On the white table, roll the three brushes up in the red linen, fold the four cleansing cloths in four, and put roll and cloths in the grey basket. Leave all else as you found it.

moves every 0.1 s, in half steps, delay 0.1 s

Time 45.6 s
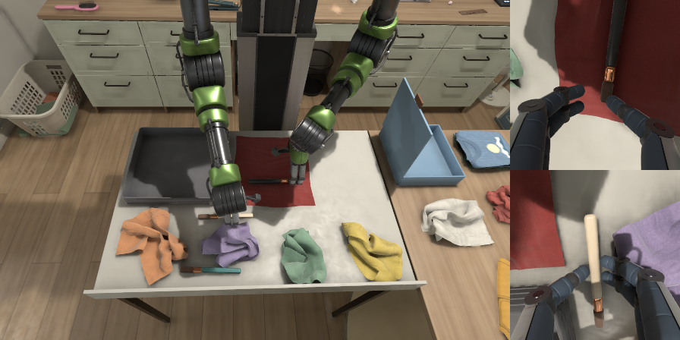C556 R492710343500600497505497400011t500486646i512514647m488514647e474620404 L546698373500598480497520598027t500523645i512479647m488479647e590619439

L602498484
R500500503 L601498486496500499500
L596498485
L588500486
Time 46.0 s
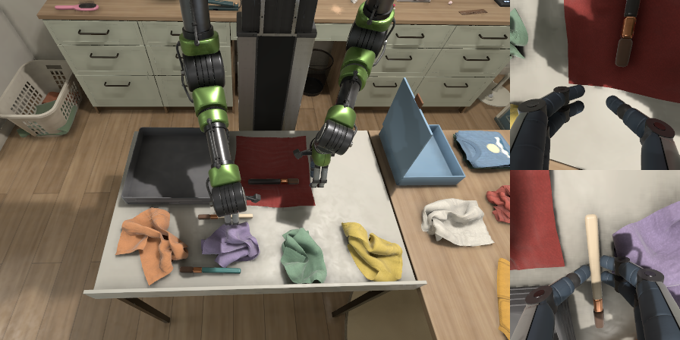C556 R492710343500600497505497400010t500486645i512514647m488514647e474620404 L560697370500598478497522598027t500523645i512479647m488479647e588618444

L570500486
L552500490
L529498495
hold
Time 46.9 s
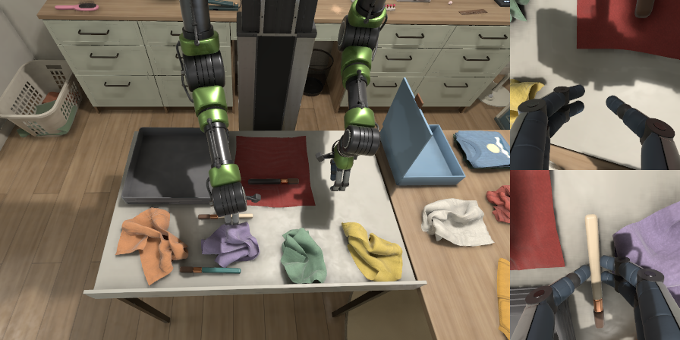C556 R492710343500600497505497400010t500487645i512514647m488514647e474620405 L575697367500597477497523597027t500523645i512479647m488479647e583618446

R518456509481502498500
R534450512478502498500 L500500503
R552454518480502499500
R565464521483502499500
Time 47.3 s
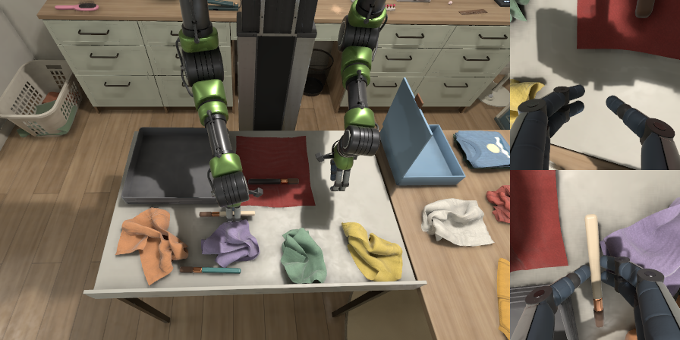C556 R495703344501599487504487401010t500487645i512514647m488514647e472621414 L575697367500597477497523597027t500523645i512479647m488479647e583618446

R573476524484502500500
R577486528486502499500
R574492536486502499500
R570496543487502497500
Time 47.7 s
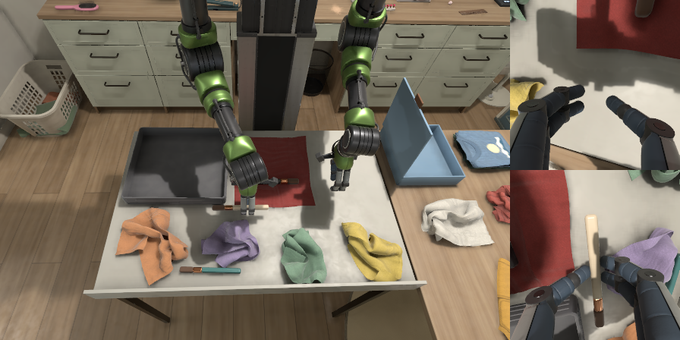C556 R507699347500598479503479402010t500487645i512514647m488514647e471621418 L575697367500597477497523597027t500523645i512479647m488479647e583618446

R566498552487502497500
R561500559487500497500
R558500562488500498500
R553502565488500498500
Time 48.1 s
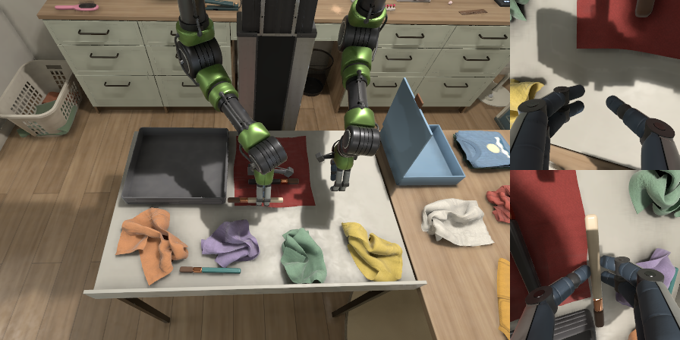C556 R517699354500596472502472404010t500487645i512514647m488514647e469621422 L575697367500597477497523597027t500523645i512479647m488479647e583618446

R549502567488500498500
R545502572487500497500
R540506575486500499500
R534512576484500498500
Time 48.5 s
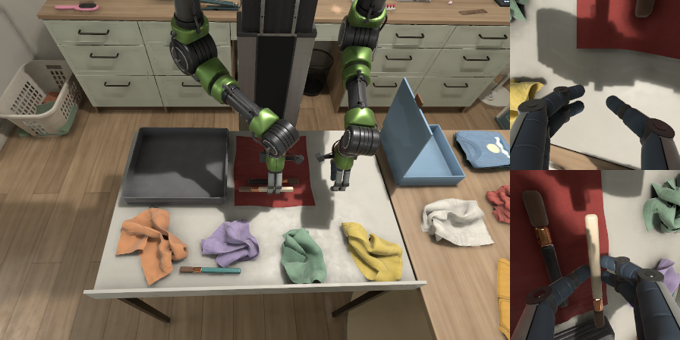C556 R525699364501594465502465406010t500487645i512514647m488514647e464621425 L575697367500597477497523597027t500523645i512479647m488479647e583618446

R527518572484500498500
R520522565487500497500
R515520552488500498500
R510516539491500498500
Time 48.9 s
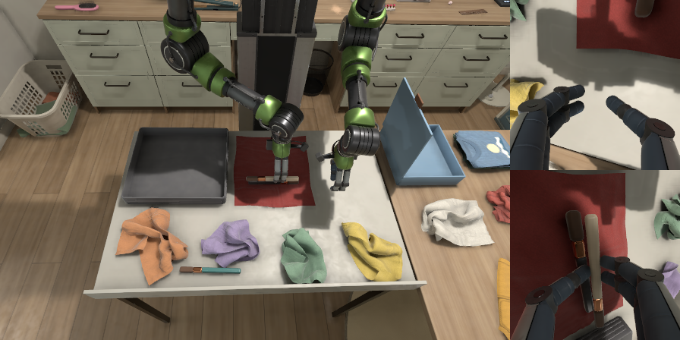C556 R531702377501590456501456410010t500487645i512514647m488514647e458620426 L575697367500597477497523597027t500523645i512479647m488479647e583618446

R504510524
hold
hold
hold
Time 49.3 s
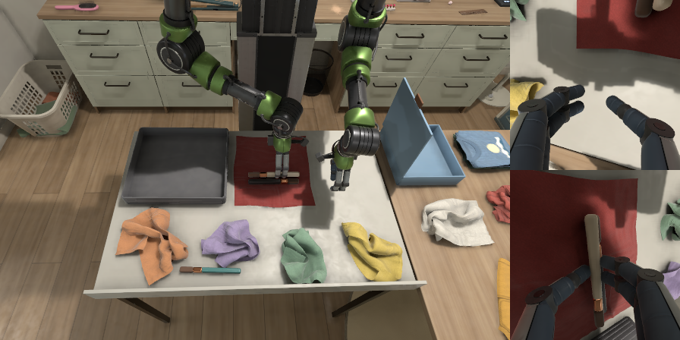C556 R531704381502588453501453412010t500487645i512514647m488514647e456620426 L575697367500597477497523597027t500523645i512479647m488479647e583618446

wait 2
R500502500
R502504501
R500508503
R500508503
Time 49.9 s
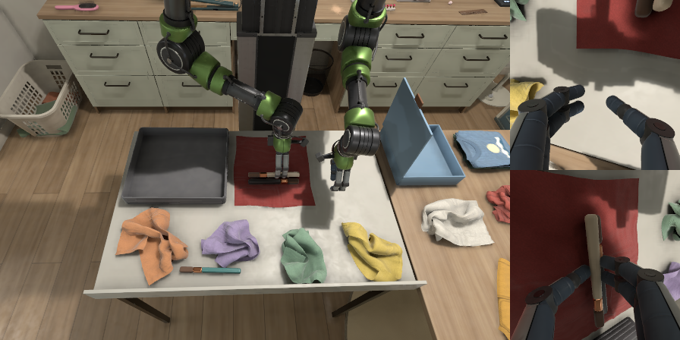C556 R532704381502589454501454411010t500487645i512514647m488514647e457620426 L575697367500597477497523597027t500523645i512479647m488479647e583618446

R499510502499498502500
R499510502
R499510502
R500508503
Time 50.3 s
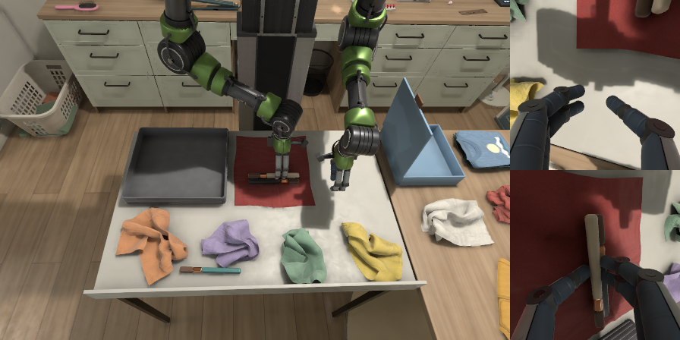C556 R531706381502588453502453412010t500487645i512514647m488514647e457620425 L575697367500597477497523597027t500523645i512479647m488479647e583618446

R500508503
R500508503
hold
R499500502
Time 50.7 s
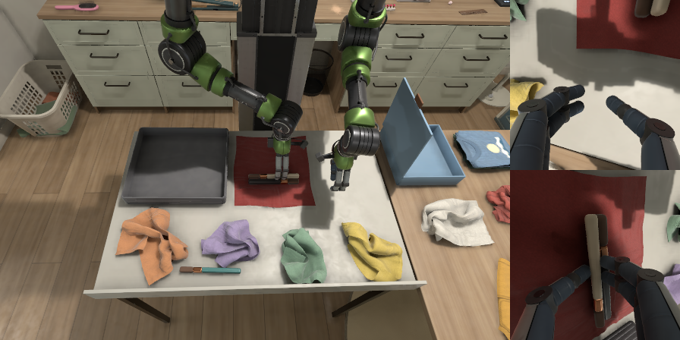C556 R532707381502588453502453412010t500487645i512514647m488514647e457620425 L575697367500597477497523597027t500523645i512479647m488479647e583618446

hold
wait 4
Rt500511495i500491497m500489496
Rt500505499i500496499m500496499
Rt500499500i500501500m500501500
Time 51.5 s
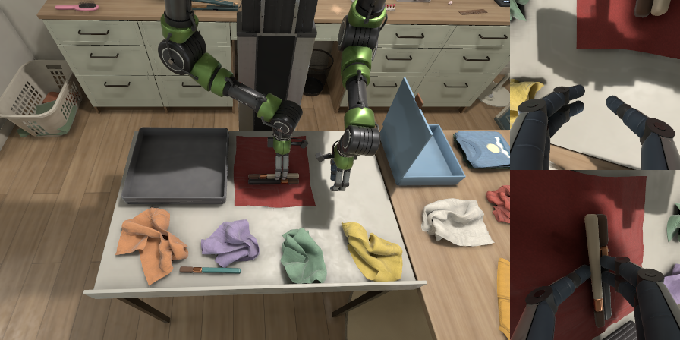C556 R532707381502588453502453412010t500487645i512514647m488514647e457620425 L575697367500597477497523597027t500523645i512479647m488479647e583618446

Rt500498500i500502500m500502500
Rt500497500i500503500m500503500
Rt500497500i500503500m500503500
hold
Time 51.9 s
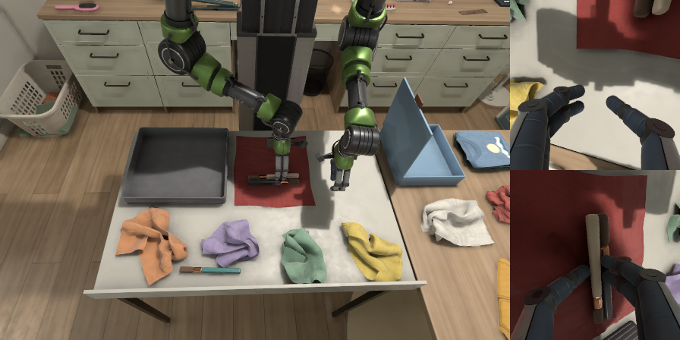C556 R531707381502588453502453412015t500484646i512517647m488516647e457620425 L575697367500597477497523597027t500523645i512479647m488479647e583618446

Ri500500499
Ri500499500
Rm500499499
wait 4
R496478505502500501500t500497500i500502500m500502500
R492458504506500502500
R475442483509500502500
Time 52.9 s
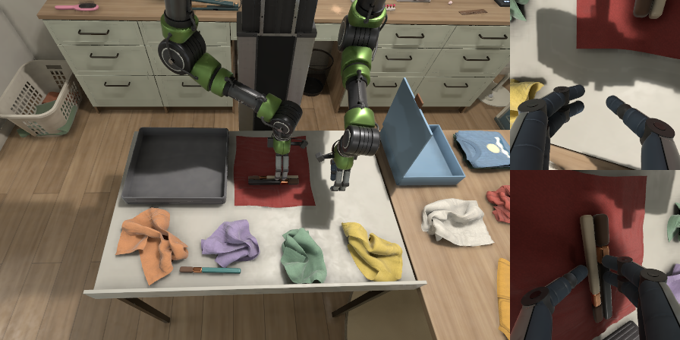C556 R531706381501589453502453412020t500481646i512518647m488518647e456620425 L575697367500597477497523597027t500523645i512479647m488479647e583618446

R455442454512500502500
R438450427514500501500
R429462416513500500500
R426474410510500500500
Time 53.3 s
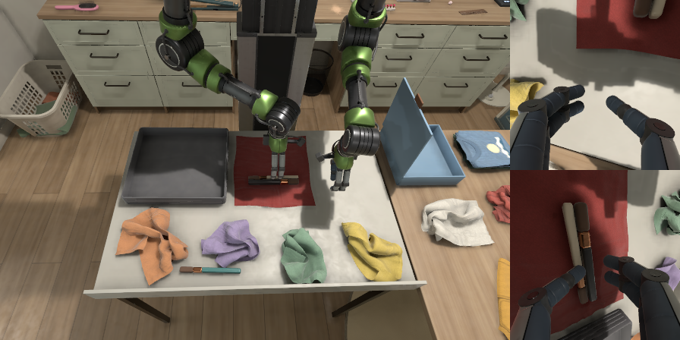C556 R524697374501592460503460408023t500479646i512519647m488519647e457619430 L575697367500597477497523597027t500523645i512479647m488479647e583618446

R424482406
R421488407503502502500
R421490407502502501500
R420492408
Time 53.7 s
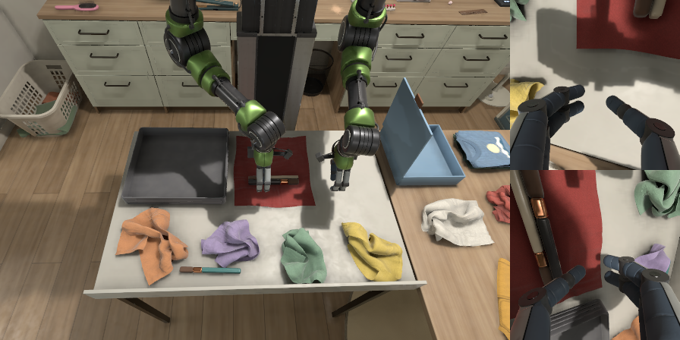C556 R514694361502593464503464407023t500479646i512519647m488519647e461620431 L575697367500597477497523597027t500523645i512479647m488479647e583618446

R420492408500502500500
R421494407
R422494405500504500500
R423494403
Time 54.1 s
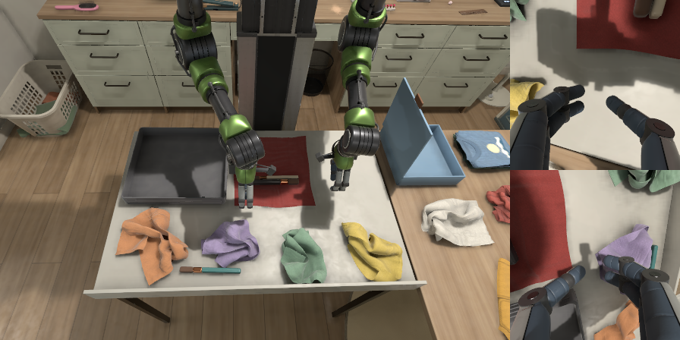C556 R499693344502593464502464407023t500479646i512519647m488519647e468621426 L575697367500597477497523597027t500523645i512479647m488479647e583618446

R426496403502504501500
R430496401
R434498399502502501500
R441502394504502501500
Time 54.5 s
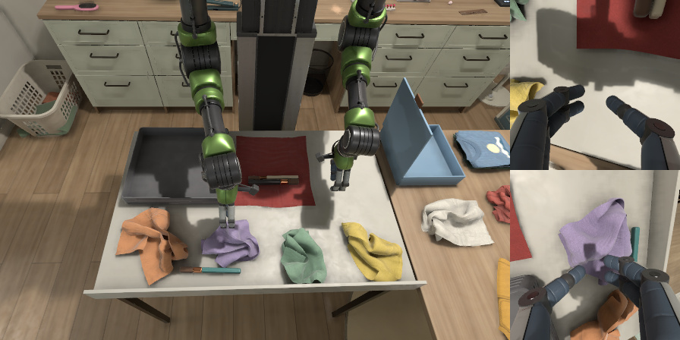C556 R489692330501594465500465406023t500479646i512519647m488519647e471621416 L575697367500597477497523597027t500523645i512479647m488479647e583618446

R447508394507502501500
R453518391510502500500
R460532396513502500500
R470550415519502502500
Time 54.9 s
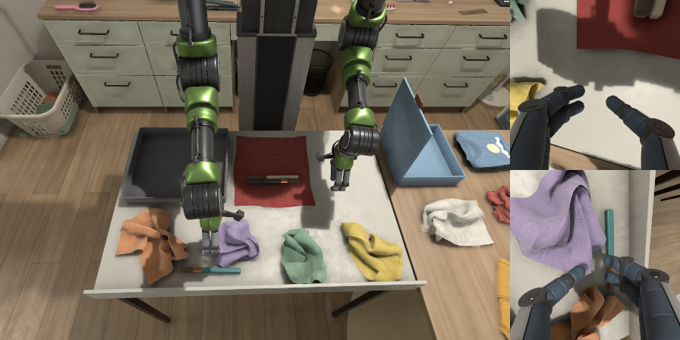C556 R479695310501595470499470405023t500479646i512519647m488519647e472617392 L575697367500597477497523597027t500523645i512479647m488479647e583618446

R482564442522502502500
R491562470522502502500
R496552489517500501500
R499530502513500500500
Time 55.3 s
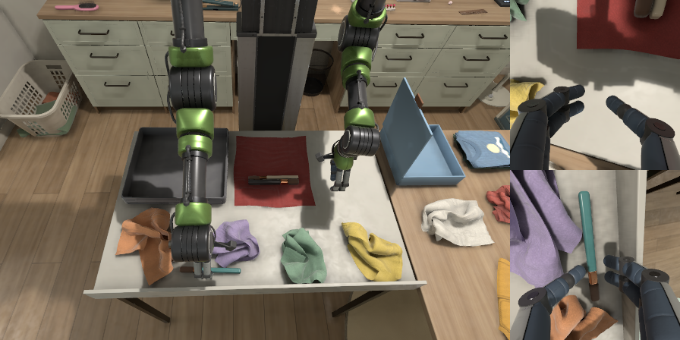C556 R476703301500598479498479402023t500479646i512519647m488519647e472609374 L575697367500597478497522597027t500523645i512479647m488479647e583618446

hold
hold
R500500503
hold
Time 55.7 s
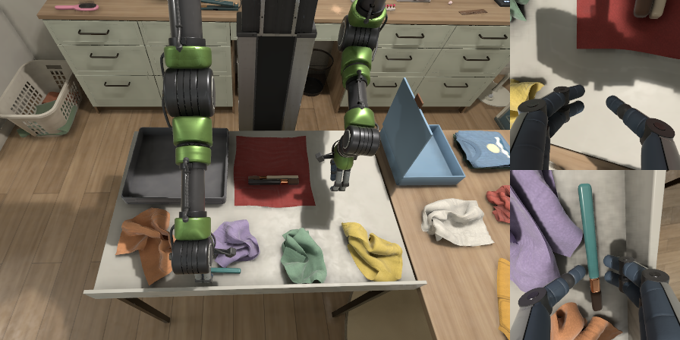C556 R476707301500599485498485401023t500479646i512519647m488519647e472604365 L575697367500597477497523597027t500523645i512479647m488479647e583618446

hold
hold
hold
R500498503502500501500
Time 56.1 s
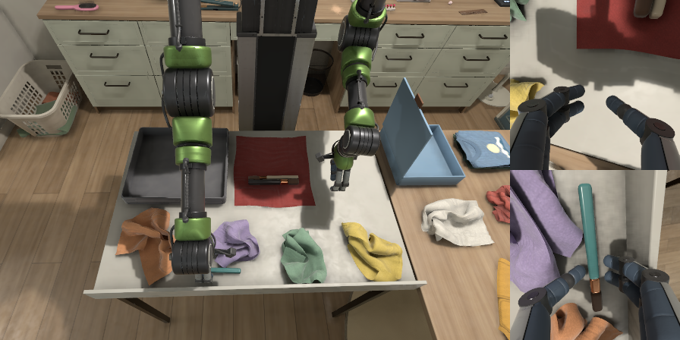C556 R476708300500599485498485401023t500479646i512519647m488519647e472604365 L575697367500597477497523597027t500523645i512479647m488479647e583618446

R499498504503500500500
R499498504504500501500
R500498503506500499500
R500498503506500499500
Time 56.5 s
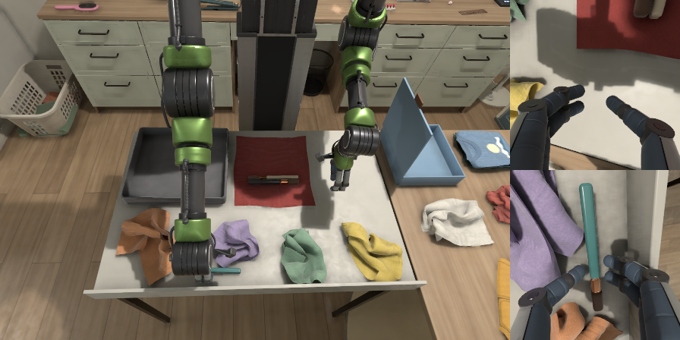C556 R476707301500599486498486401023t500479646i512519647m488519647e473603364 L575697367500597477497523597027t500523645i512479647m488479647e583618446

hold
R499498502503500500500
R499498504
hold
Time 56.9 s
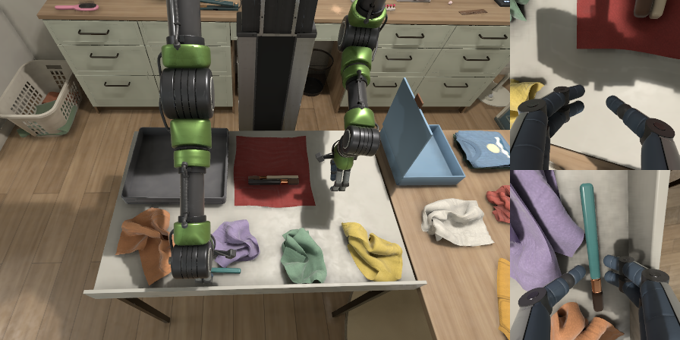C556 R476708301500599489498489401023t500479646i512519647m488519647e473600360 L575697367500597477497523597027t500523645i512479647m488479647e583618446

hold
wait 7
L500502503
R500502503e500502497 L500504503
R500504503e500506497 L500506503
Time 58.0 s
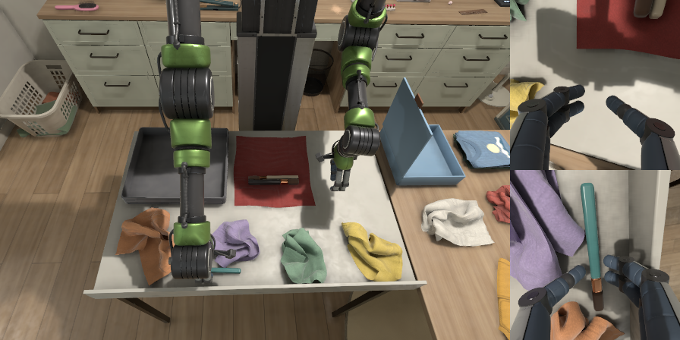C556 R476707301500599489498489401023t500479646i512519647m488519647e473600360 L575698367500597477497523597027t500523645i512479647m488479647e583618446

R500508503e500508497 L499508502
R500508503e500508497 L500508500
R500508503e500508497 L500508500
R500506503e500508497 L500508500
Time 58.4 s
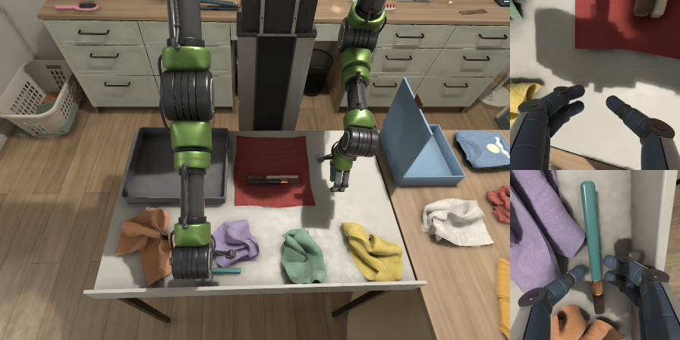C556 R476709301500599489498489401023t500479646i512519647m488519647e473601360 L575699367500597477497523597027t500523645i512479647m488479647e583619446

R500504503e500506497 L500506503
R500498503e500494497 L499496502e500498497
hold
L500494500
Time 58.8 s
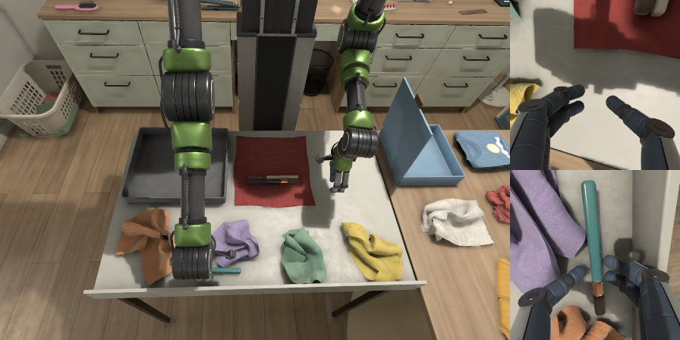C556 R476709301500599489498489401023t500479646i512519647m488519647e473602360 L575699367500597477497523597027t500523645i512479647m488479647e583620446

hold
hold
Rt500506500i500494500m500495500
R500500503
R499500502t500506500i500494500m500495500
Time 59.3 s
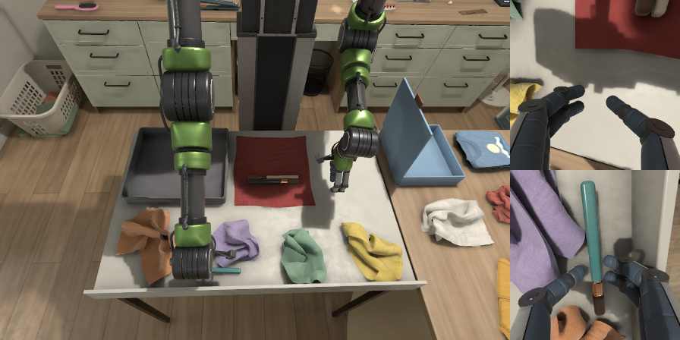C556 R476709301500599489498489401021t500480646i512518647m488519647e473602360 L575699367500597477497523597027t500523645i512479647m488479647e583619446

R499500502502500501500t500506500i500494500m500495500
Rt500503499i500497499m500498499
Rt500507497i500494497m500495498
Rt500511495i500491496m500492497
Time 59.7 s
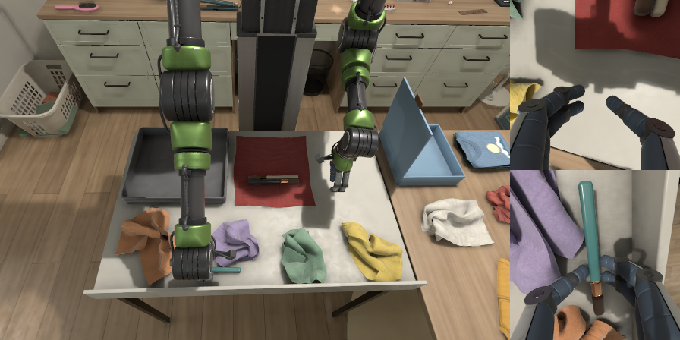C556 R476709301500599490498490401013t500484646i512515648m488515647e473600358 L575699367500597477497523597027t500523645i512479647m488479647e583619446

Rt500511495i500491496m500492497
Rt500511496i500490497m500491497
Rt500511496
hold
Ri500490496
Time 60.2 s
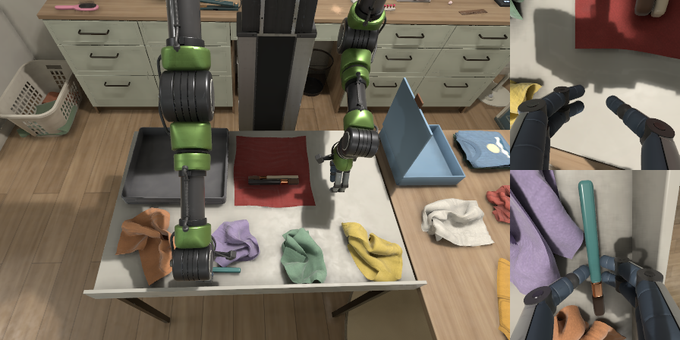C556 R476710301500599490498490401012t500485645i512514647m488514647e473600358 L575699367500597477497523597027t500523645i512479647m488479647e583619446

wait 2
R500486503496500499500
R502472504491502498500
R503454512484502498500
R504438521476500499500
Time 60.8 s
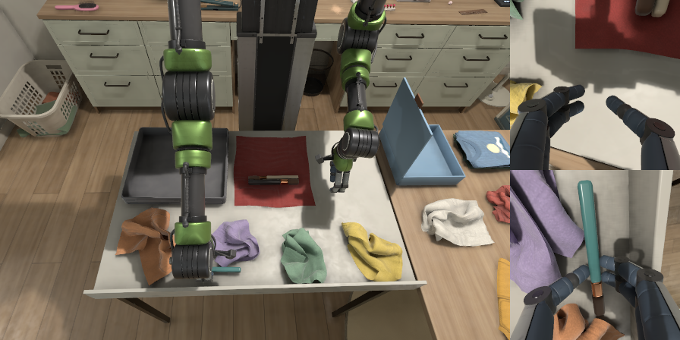C556 R476706301500599486498486401012t500485645i512514647m488514647e472607367 L575699367500597478497522597027t500523645i512479647m488479647e583619446

R510434536473498499500
R516436551470498499500
R525444566474498500500
R530456575477500500500
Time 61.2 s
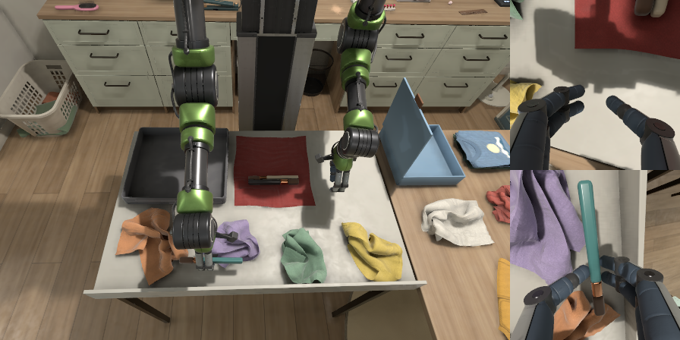C556 R477697306501596473498473404012t500485645i512514647m488514647e472616385 L575699367500597477497523597027t500523645i512479647m488479647e583619446

R536470577483498499500
R539484580
R546492577
R549498577
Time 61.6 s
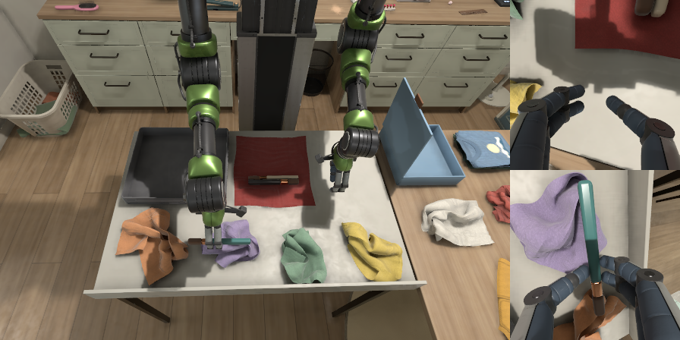C556 R483692318501593464499464407012t500485645i512514647m488514647e472621405 L575699367500597477497523597027t500523645i512479647m488479647e583619446

R554500574
R555502572
R556500570500498500500
R558500569
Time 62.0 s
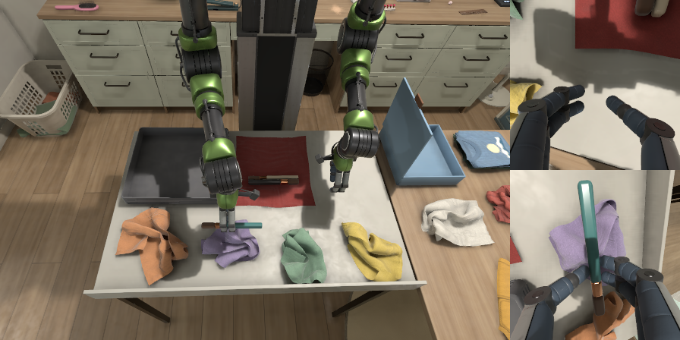C556 R492693330501593464499464407012t500485645i512514647m488514647e471622415 L575699367500597477497523597027t500523645i512479647m488479647e583619446

R558502569502498501500
R558502569
R556502570
R555502572
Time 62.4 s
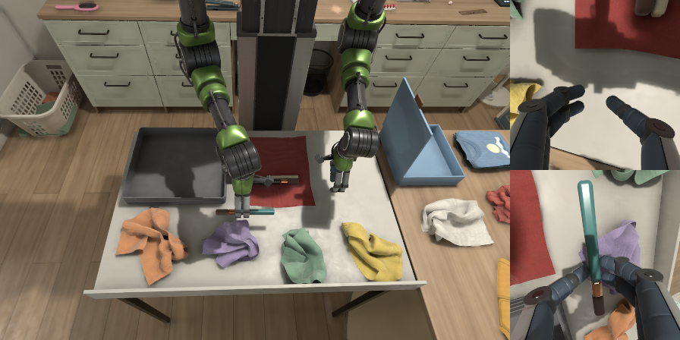C556 R503693342501594465500465406012t500485645i512514647m488514647e468622424 L575699367500597477497523597027t500523645i512479647m488479647e583619446

R552504572503498500500
R551504574
R548506574
R547506576503498500500
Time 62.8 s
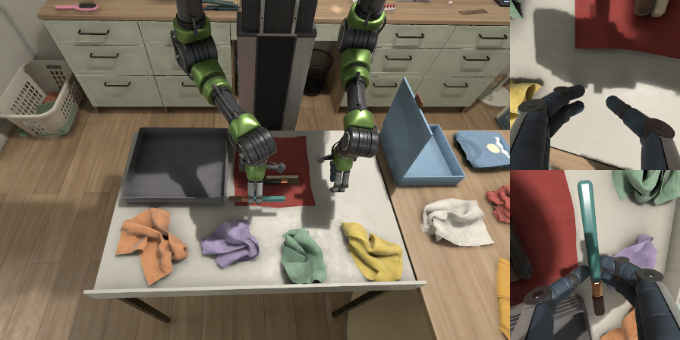C556 R511694354500594466501466406012t500485645i512514647m488514647e465622428 L575699367500597477497523597027t500523645i512479647m488479647e583619446

R546508577504498498500
R543510578506498499500
R543514578506498499500
R539518577507498501500
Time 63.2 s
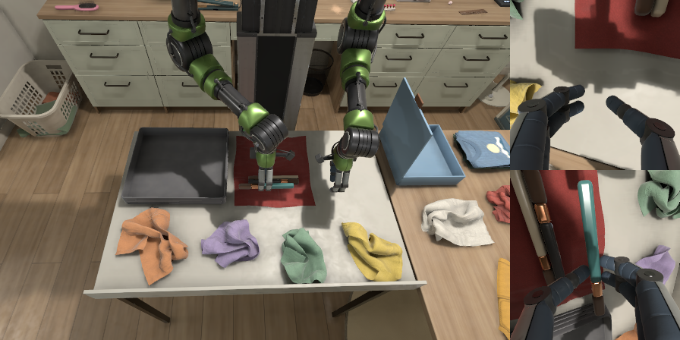C556 R518695365501595467501467406012t500485645i512514647m488514647e461622430 L575699367500597477497523597027t500523645i512479647m488479647e583619446

R535526571508498499500
R530534562511500499500
R521538547511500499500
R512536530510500500500
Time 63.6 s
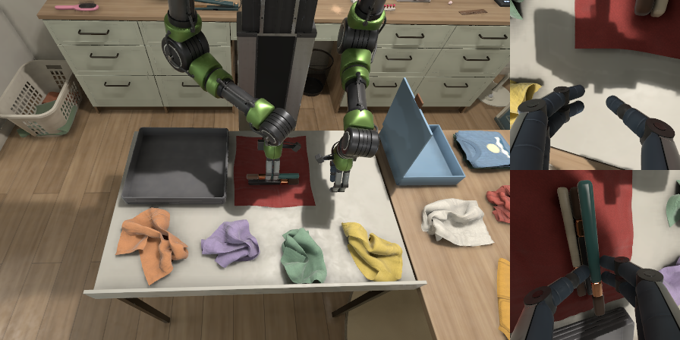C556 R523700376501596472502472404012t500485645i512514647m488514647e459621429 L575699367500597477497523597027t500523645i512479647m488479647e583619446

R505528517
hold
R500506503503500500500
R500500503501500498500
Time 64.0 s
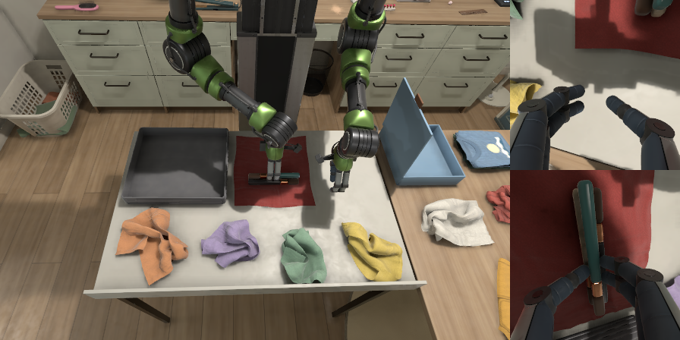C556 R524704379500597475502475403012t500485645i512514647m488514647e460622428 L575699367500597477497523597027t500523645i512479647m488479647e583619446

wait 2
R500500500
hold
R500502500
R499504502
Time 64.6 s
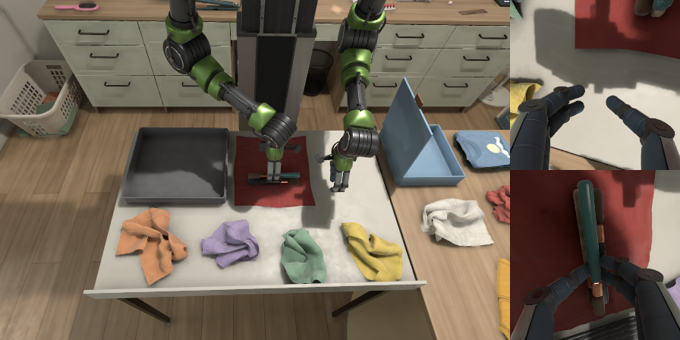C556 R525704379501597476502476403012t500485645i512514647m488514647e460622428 L575699367500597477497523597027t500523645i512479647m488479647e583619446

R499506502
R499506502
R499506502
R499506502
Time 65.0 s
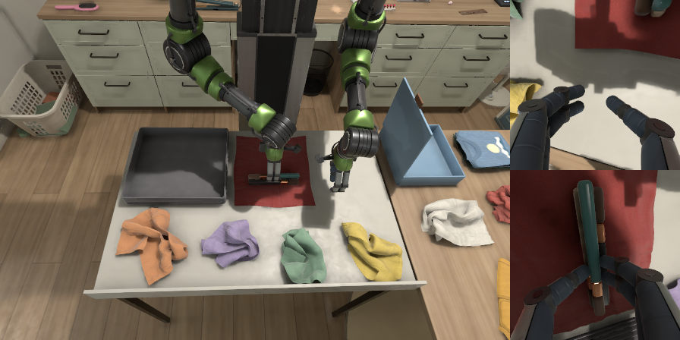C556 R524705379501597476502476403012t500485645i512514647m488514647e460622427 L575699367500597477497523597027t500523645i512479647m488479647e583619446

R499506502
R499506502
R499506502
R499500502
hold
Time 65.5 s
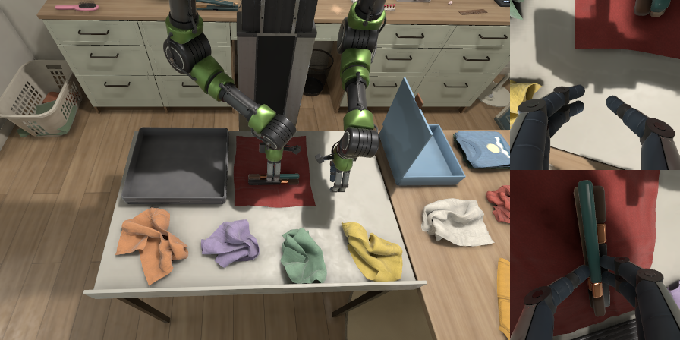C556 R524706379501597476502476403012t500485645i512514647m488515647e460622427 L575699367500597477497523597027t500523645i512479647m488479647e583619446

hold
R500500500
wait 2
Rt500508497i500492497m500492497
Rt500503499i500497499m500497499
Rt500499500i500501500m500501500
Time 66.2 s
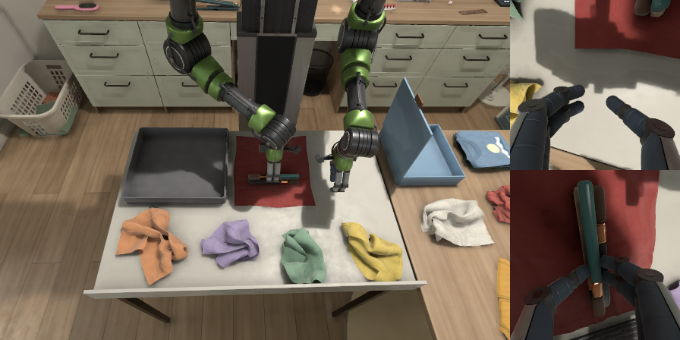C556 R524706379501597476502476403012t500485645i512514647m488515647e460622427 L575699367500597477497523597027t500523645i512479647m488479647e583619446

Rt500498500i500502500m500502500
Rt500497500i500503500m500503500
Rt500497500i500503500m500503500
Rm500503500
